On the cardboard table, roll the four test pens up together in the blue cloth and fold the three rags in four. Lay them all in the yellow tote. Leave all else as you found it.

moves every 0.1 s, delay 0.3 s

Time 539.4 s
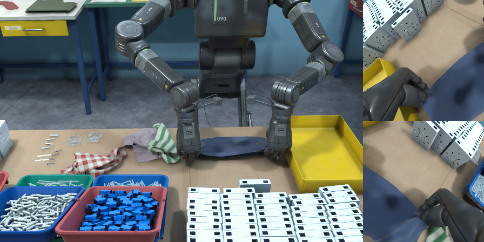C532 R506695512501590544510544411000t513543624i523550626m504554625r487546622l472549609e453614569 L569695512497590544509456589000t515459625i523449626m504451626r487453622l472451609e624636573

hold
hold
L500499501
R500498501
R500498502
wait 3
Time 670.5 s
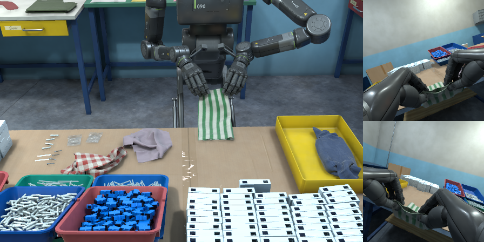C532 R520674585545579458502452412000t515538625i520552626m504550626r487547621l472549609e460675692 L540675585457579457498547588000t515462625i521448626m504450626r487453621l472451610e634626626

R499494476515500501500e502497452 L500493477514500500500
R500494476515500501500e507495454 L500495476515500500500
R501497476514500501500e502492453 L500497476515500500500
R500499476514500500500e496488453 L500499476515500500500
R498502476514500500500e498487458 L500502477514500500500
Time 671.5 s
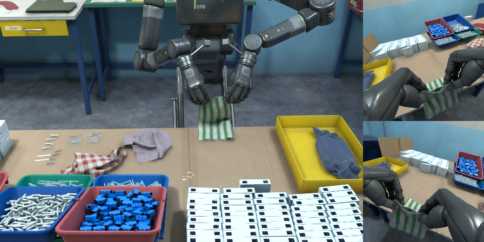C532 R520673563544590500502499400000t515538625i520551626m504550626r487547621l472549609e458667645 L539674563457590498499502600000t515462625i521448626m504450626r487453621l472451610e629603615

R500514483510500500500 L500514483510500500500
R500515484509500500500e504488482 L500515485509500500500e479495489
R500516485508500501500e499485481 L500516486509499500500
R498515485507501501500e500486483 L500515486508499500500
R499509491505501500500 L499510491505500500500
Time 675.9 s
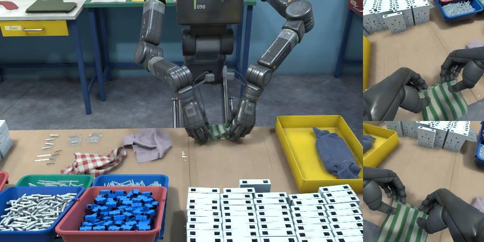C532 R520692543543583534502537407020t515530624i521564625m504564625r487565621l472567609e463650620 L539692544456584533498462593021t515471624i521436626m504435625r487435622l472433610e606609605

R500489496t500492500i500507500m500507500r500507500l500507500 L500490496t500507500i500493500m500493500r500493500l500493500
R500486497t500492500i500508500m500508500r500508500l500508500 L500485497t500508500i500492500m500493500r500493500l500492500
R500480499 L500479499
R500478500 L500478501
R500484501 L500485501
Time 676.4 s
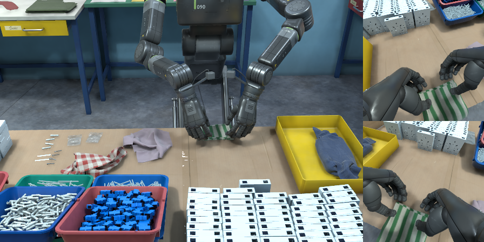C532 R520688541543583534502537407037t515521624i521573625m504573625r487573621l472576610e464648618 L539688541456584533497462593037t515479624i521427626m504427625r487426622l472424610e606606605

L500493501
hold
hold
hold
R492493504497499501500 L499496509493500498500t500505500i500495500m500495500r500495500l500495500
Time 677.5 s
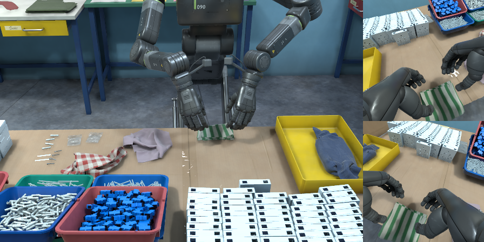C532 R514678543540587529503530405044t514518624i521576625m504576625r487577621l472579609e456649620 L538680547459590518498479598067t514494625i521412626m504412625r487411622l473410609e613594606

R482486509492498502500 L496495520483500497500
R481488511492498502500 L494499520483500497500
R480490513492498503500 L493504519483499497500l500501501e500524503
R480491514492498503500 L493508519483499496500
R480492514492499502500 L492509518483499496500l500500501
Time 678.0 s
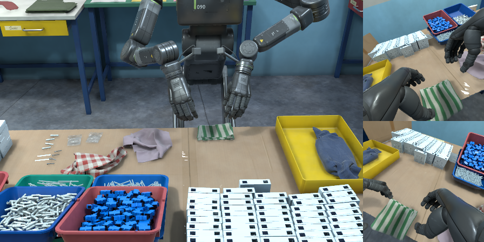C532 R504671546536592518507517402044t514518624i521576625m504576625r487577621l472579609e446651626 L537677557465593491498509600074t514498624i521410626m504409625r487409622l473408608e621602610

R480493515492499502500 L493510518484498496500l500499500
R480492515492498503500 L492510518484498496500
R480492515492498503500 L492510519483499496500e484527501
R480492514492498503500 L492511519483499496500e482526501
R480492514492499502500 L493511518483499497500e481527502
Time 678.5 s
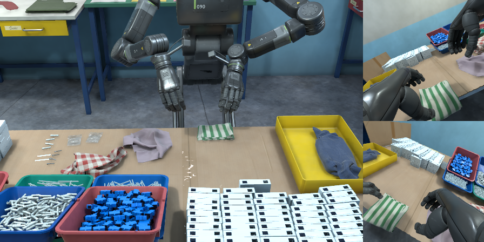C532 R493667554530595504509501400044t514518624i521576625m504576625r487577621l472579609e434652636 L533682566472588460497540591074t514498624i521410626m504409625r487409622l473408608e617616611

R480492515491499502500e475496522 L493512516483498497500e479528504
R479493515491499502500 L493515510483498496500e477528505
R479493515490499503500 L493518504484497496500
R478495515489499502500 L493522498484497497500e476533511
R479495515489499502500 L494524494484496497500e477536516
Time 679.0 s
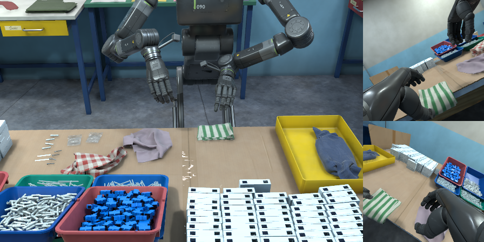C532 R482663561526596490512486402044t514518624i521576625m504576625r487577621l472579609e422651647 L530687573478573435499566575074t514498624i521410626m504409625r487409622l473407608e607630613

R478495515489499502500 L494525492483496497500e476537521
R480494515490499502500 L495524492484496497500e475534522
R488497510494499501500 L497515495490498498500e484521515
hold
hold
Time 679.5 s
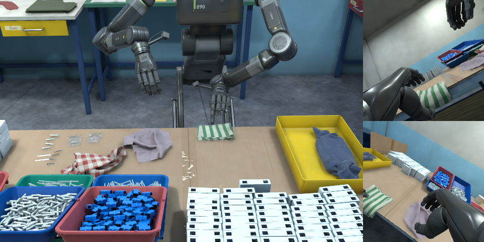C532 R470661568523593472514468406044t514518624i521576625m504576625r487577621l472579609e411647664 L526699569486552416499585553074t514498624i521410626m504409625r487409622l473407608e595648621

R501500499500500500500
hold
R500499501
hold
hold
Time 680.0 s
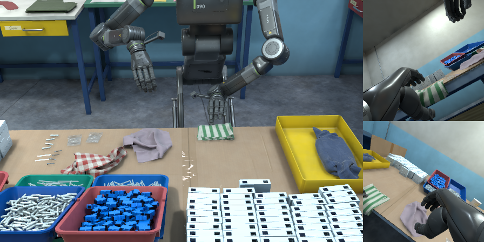C532 R469660568523593470515466407044t514518624i521576625m504576625r487577621l472579609e410647666 L526700569487550414499587550074t514498624i521410626m504409625r487409622l473407608e593650623

L502500499
hold
hold
R501499500
hold
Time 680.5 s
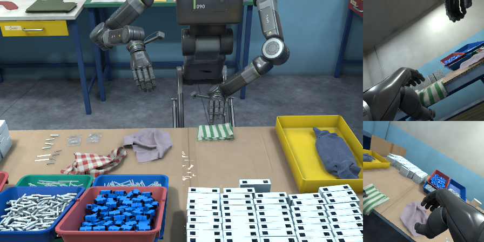C532 R469660568523593470514466407044t514518624i521576625m504576625r487577621l472579609e410647667 L526701569487550414499586550074t514498624i521410626m504409625r487409622l473407608e593650623

hold
L501502495t501502500i500497500m500497500r500497500l500497499e500504504
L501506488500499500500t501503500i500496500e499508507
L502506482t500505500i500495500m500495500r500495500l500496498
L501502479
L502498479t500502500
L501496483t500498500i500501500m500501500r500501500l499499500
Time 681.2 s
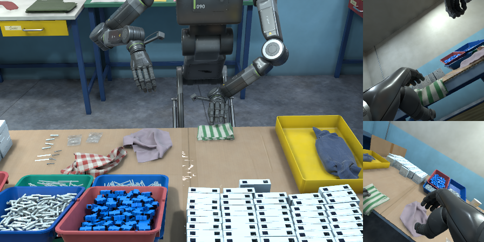C532 R469660568523593470514466407044t514518624i521576625m504576625r487577621l472579609e410647666 L526703563488550414499587550082t515502624i521405626m504405625r487404622l473405607e593652625

L501494491t500495501i500502500
L501493499t500498500i500501500m500502500l499500500
L501495506t500498500m500501500r500505500l500503501
L500496509t500494500i500503500m500502500r500505500
L500496510t500497500i500504500m500505500r500503500
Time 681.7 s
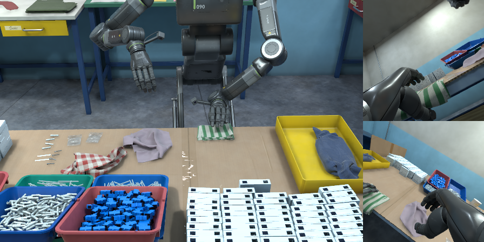C532 R469660568523593470514466407044t514518624i521576625m504576625r487577621l472579609e410647666 L527701558488550414499586550079t515500625i521406626m504405625r487405622l472406607e592650623

L501495508t500497500i500504500r500504500l500503501
L501493507t500498500i500504500m500505500
L501492506t500499500i499500500m500501500r500505500l500504501
L500492505t500493500i500503500m500502500
L501493504t500498500i500504500m500505500r500504500l500504500
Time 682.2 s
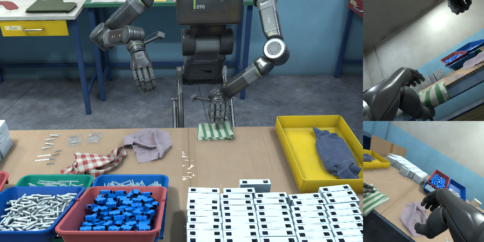C532 R469660568523593470514466407044t514518624i521576625m504576625r487577621l472579609e410647666 L527699562488550414499586550070t515495625i521410626m504411625r487411622l473410609e595650623

L501493504t500497500i500504500r500503500l500503500e502495497
L501494503t500497500i500504500m500505500r500505500l500505500
L500495502i500504500m500505500l500503500
L500497503i500504500m500505500r500505500l500505500
Lt500497500i500505500m500505500
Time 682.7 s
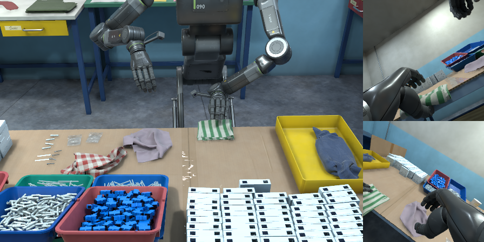C532 R469660568523593470514466407044t514518624i521576625m504576625r487577621l472579609e410647667 L527695564488550414499586550061t515491625i521415626m504416625r487417622l473416609e596648622

L501500502t500497500i500505500
Lt500496500
Lt500500499i500501500r500502500l500501500
Lt500494499i500503499m500503499r500507500l500506500
Lt500498500i500501500m500501500r500500499l500499500
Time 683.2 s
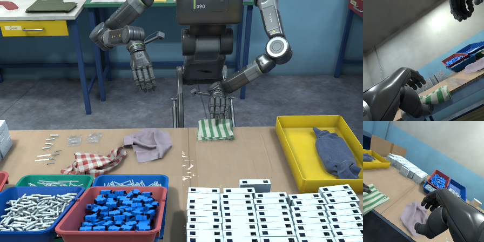C532 R469660568523593470514466407044t514518624i521576625m504576625r487577621l472579609e410647667 L527695564488550414499586550049t515486625i521422626m504423625r487422622l473421609e596648622

Lt500494500i500503500m500502500r500503500l500503500
Lt500501500i500499500m500499500r500496500l500497500
Lt500501500m500499500r500498500
hold
hold
L500501501t500499500r500503500l500503500
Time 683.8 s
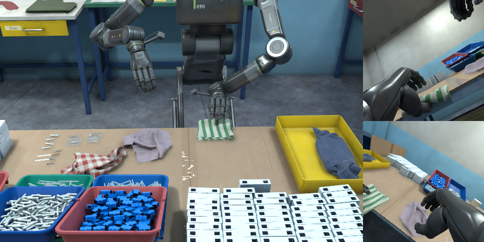C532 R469660568523593470514466407044t514518624i521576625m504576625r487577621l472579609e410647667 L527695564488550414499586550043t515482624i521424625m504424625r487424622l473422609e596648622

L500502502500501500500t500494500i500502500m500501500r500506500l500505500
L500502502t500498500m500502500r500502500l500502500
L501501502t500495500i500504500m500505500r500505500l500505500
L501502502t500496500i500504500m500505500
L501502502i500504500m500505500r500505500l500505500
L501502502t500496500i500504500m500505500r500504500l500504500
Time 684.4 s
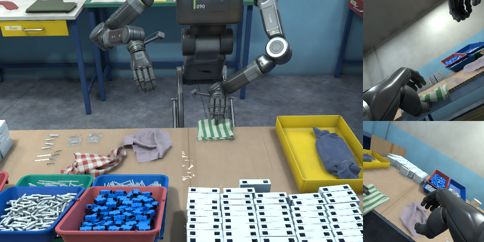C532 R469660568523593470514466407044t514518624i521576625m504576625r487577621l472579609e410647667 L526696565487550414499586550040t515480624i521425625m504425625r487427621l473425609e596649623

L501501502t500496500i500504500m500505500r500505500l500505500
L501502502t500496500i500504500m500505500r500504500l500504500
L500502502t500496500i500504500m500505500r500505500l500505500
L500502502t500496500i500504500m500505500r500504500l500504500
L501501502t500495500i500506500m500505500r500505500l500505500
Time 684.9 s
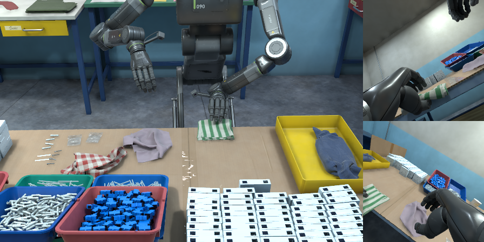C532 R469660568523593470514466407044t514518624i521576625m504576625r487577621l472579609e410647667 L526697566487550414499586550026t515473624i521432625m504434625r487435622l473433609e596650623

L501501502t500496500i500504500m500505500r500504500l500504500
L501502502t500495500i500504500m500505500r500505500l500505500
Lt500495500i500504500m500505500r500505500l500505500e500505504
L501500501t500495500i500504500m500505500r500505500l500505500
Lt500495500i500505500m500505500r500505500l500505500
